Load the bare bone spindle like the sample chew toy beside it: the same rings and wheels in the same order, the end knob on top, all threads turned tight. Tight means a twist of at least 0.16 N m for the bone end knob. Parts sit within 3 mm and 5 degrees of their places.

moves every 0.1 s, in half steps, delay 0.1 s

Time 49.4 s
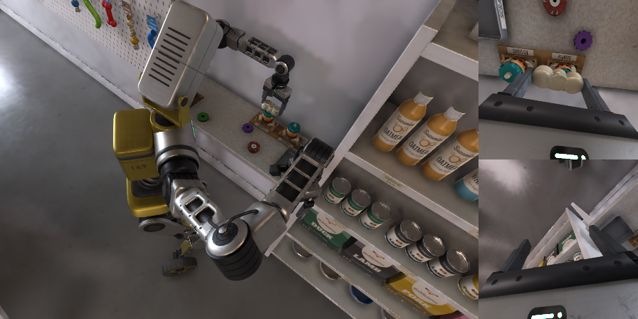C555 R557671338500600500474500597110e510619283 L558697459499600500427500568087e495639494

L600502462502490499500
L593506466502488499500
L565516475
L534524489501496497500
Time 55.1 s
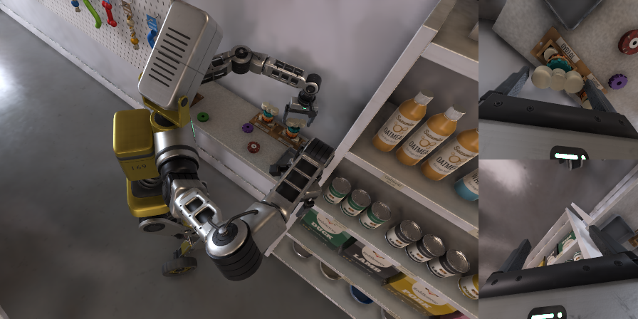C555 R557671338500600500474500597110e510619283 L584707449500600500400500498103e515647470

L500500500500480500500
hold
hold
hold
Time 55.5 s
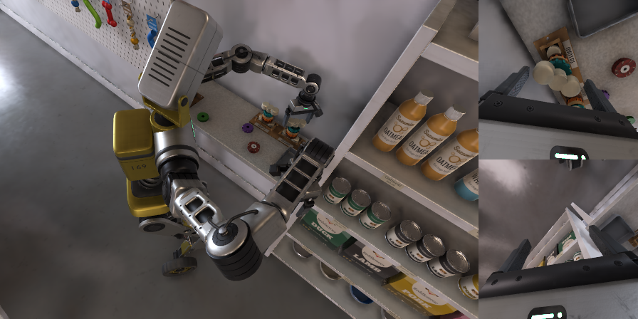C555 R557671338500600500474500597110e510619283 L584707449500600500404500472103e515646469

hold
L500500500500502500500
L500500500500502500478
hold
hold
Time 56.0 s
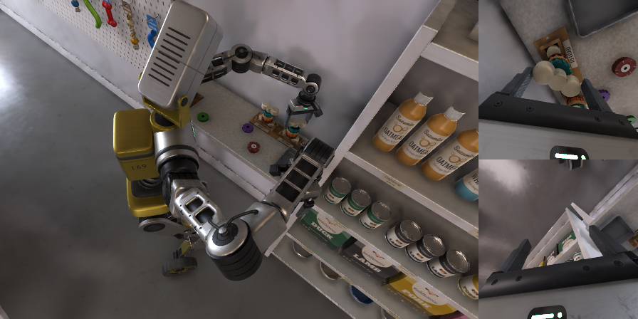C555 R557671338500600500474500597110e510619283 L584707449500600500404500473085e515646469

L500500500500500500494
L500500500500506500500
L500500500500542500494
L500500500500580500500
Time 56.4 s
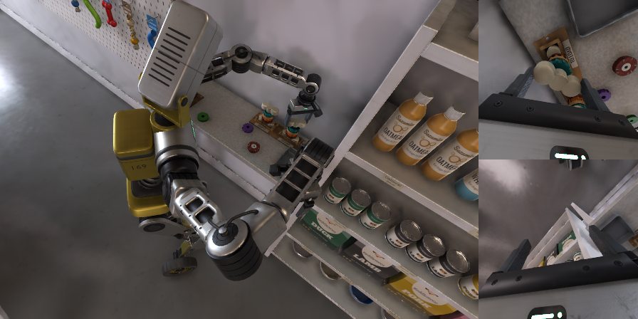C555 R557671338500600500474500597110e510619283 L584707449500600500402500479085e515646469

L500500500500598500500
L500500500500602500500e499506503
L500500500499602498500
L500500500499600498500
